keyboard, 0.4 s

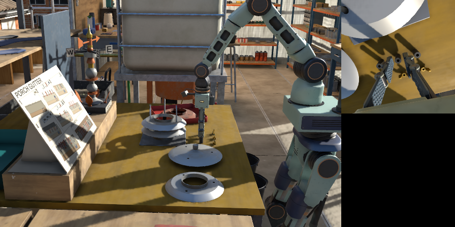R 143 631 1671, 1 100 0, 11 0 99, 29. Base. Camera 1548, 0 31 95, 100 -1 0

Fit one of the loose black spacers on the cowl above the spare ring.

> f1 x22
